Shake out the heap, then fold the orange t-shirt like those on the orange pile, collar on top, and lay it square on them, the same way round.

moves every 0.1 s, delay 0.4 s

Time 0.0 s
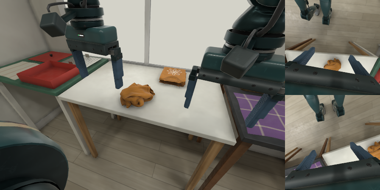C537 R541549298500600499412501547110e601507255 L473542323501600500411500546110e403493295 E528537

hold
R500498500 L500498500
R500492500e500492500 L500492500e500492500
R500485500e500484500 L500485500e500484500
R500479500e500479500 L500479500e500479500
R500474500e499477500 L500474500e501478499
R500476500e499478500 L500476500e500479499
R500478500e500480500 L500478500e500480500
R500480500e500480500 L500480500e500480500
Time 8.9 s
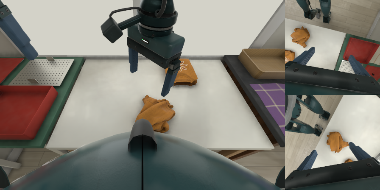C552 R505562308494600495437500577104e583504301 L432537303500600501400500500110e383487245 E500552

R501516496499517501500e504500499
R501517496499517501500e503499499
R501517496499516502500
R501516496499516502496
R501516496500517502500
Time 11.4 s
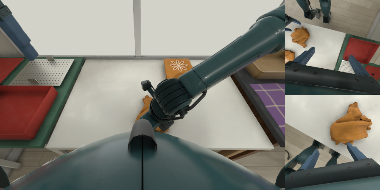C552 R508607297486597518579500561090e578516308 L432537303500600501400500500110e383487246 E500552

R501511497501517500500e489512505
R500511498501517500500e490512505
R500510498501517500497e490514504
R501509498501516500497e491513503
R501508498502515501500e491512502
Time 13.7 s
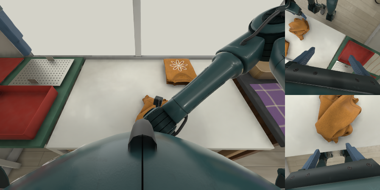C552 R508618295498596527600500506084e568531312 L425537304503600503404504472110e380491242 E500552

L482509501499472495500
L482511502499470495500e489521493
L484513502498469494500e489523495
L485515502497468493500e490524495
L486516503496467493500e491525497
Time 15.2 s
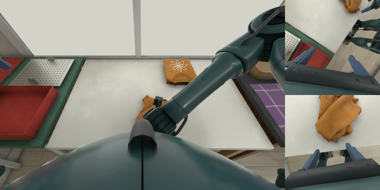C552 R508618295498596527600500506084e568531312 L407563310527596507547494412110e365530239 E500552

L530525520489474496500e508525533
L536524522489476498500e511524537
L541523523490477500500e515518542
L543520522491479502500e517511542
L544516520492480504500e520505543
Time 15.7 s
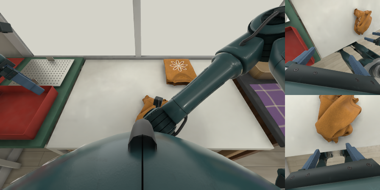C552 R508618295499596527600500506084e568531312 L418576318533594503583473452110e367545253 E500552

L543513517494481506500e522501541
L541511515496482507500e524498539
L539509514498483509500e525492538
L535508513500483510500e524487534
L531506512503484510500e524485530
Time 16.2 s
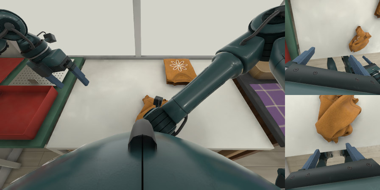C552 R508618295499596527600500506084e568531312 L442587330527596499596473492110e378551276 E500552

L527504511504485510500e526483528
L524503511506485510500e526482525
L520502511507486509500e524478521
L516501510508487509500e523479518
L512499510509488508500e521481514
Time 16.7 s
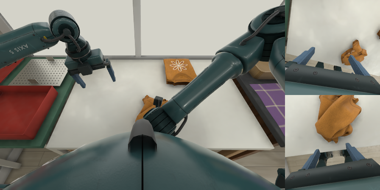C552 R508618295499596527600500506084e568531312 L461591337508599506597491522110e392544295 E500552

L509498510509490507500e521480512
L507498509509491506500e520481510
L506497509509492505500e518484508
L504497508508493504500e515487506
L503498506507494504500e511488504
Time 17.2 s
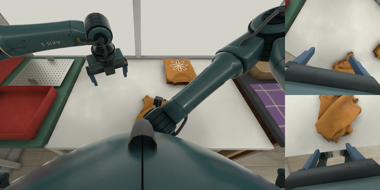C552 R508618295499596527600500506084e568531312 L469591342489597522590501544110e405533304 E500552

L502497506506496503500e509491503
L501498505504497502500e506495502
L501499502502498501500e504495501
hold
L500499500501500500500
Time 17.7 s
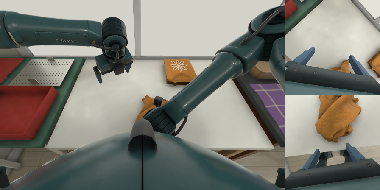C552 R508618295499596527600500506084e568531312 L471589347478592533584500555110e412526307 E500552

hold
hold
hold
R500502501 L510508500498500499500
R500504501 L521516500497500499496
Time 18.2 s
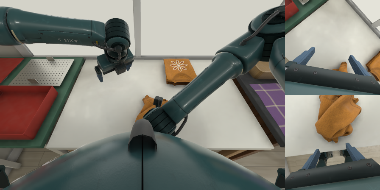C552 R508618295498596527600500506084e568531312 L471589347476591535583500556110e414524307 E500552

R500505501 L528521499497500498500
R500506501 L530522499497500498494
R500507502 L532524499497500497500
R500507502 L533525499496500497497
R500507502 L530525499496500497500
R500507502 L527524499497500497497
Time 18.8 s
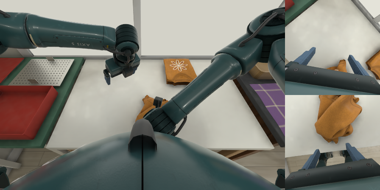C552 R508620295498596527600500506084e568532312 L481596347478592531583500556103e423530311 E500552

R500507502 L522523500498500498500
R500508502 L520523501498500498495
R499508502 L518524501497500498500
R499507502 L517523500497501498496
R500506502 L516522500498501498500
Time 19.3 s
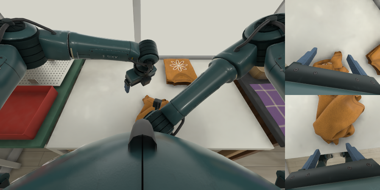C552 R508624296499596527600500506084e568535312 L497610346483595525582500557097e437539314 E500552

R500506502 L515522501498500498497
R500505502 L513520501
R500505501 L510516500499500499500
L506508500499500499500
L502502501
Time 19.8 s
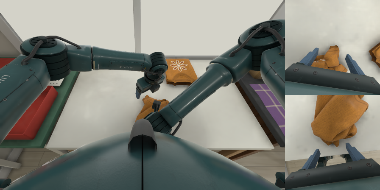C552 R508628297499596527600500506084e567538312 L506622347486597520583500556085e447548313 E500552

hold
hold
R500504501 L499504500
R499508502 L499509501500500500497
R499511503e496505500 L499513502
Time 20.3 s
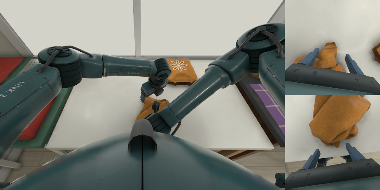C552 R508629298499596527600500506084e567539312 L510628347487597518582500557085e450551312 E500552

R500511504500500500497e499505500 L499513502
R500512503e499506500 L499514502
R500512503 L499514502
R499511503 L499512502
R499509502 L499510502500500500497
R500505501 L499506500
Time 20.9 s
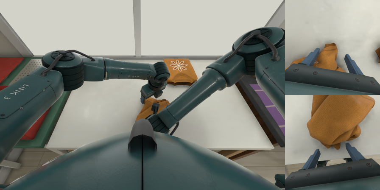C552 R508634299499596527600500506081e566542312 L509633348487597518582500557082e451555311 E500552

R500504500500500501500 L499504500500500500500
hold
hold
hold
hold
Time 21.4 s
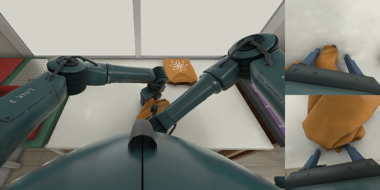C552 R508638300499596528600499506081e566544313 L509638349487597519583500556082e452557311 E500552

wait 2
R500503503499500501496 L499503500500500500495
R500502504499500502491 L499503499500500500488
R500501506 L500502499
R499501506 L500501499
R499501505
hold
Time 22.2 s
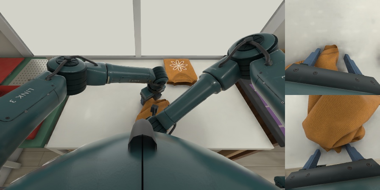C552 R508638301500596527600499506074e566544312 L509638348487597519583500556072e451557311 E500552

hold
R500501502501500500493 L500501499499500500492
hold
L500501500
R499501500500499501497
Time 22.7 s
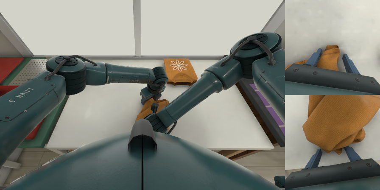C552 R508637302498596527600500506072e567544312 L509638348487597519583500556068e451557311 E500552

R499501500500500501490
R499501500
R499501500500500501510
hold
hold
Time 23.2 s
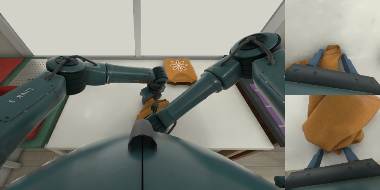C552 R508638302499596528600499506059e566544312 L509638348487597519583500556060e451557311 E500552

hold
R502501500500500500490 L500501500500500500489
hold
R500501500
L500501500
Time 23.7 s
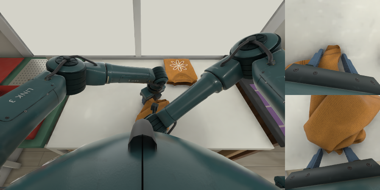C552 R508637302498596528600500506065e567544312 L509638348488597519583500556060e451557311 E500552

R499501500499500500490 L500501500500500500490
R499501500499500500490
R499501500500500501495 L500501500500500500497
hold
hold
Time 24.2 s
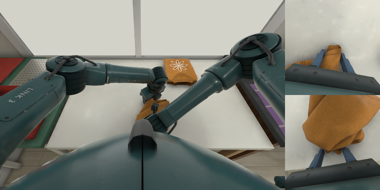C552 R508638302499596528600500505052e567544312 L509638348488597519583500556046e451557311 E500552

hold
R499501500500500500490 L500501500500500500490
R499501500500500500490
R499501500500500501496 L500501500500500500496
hold
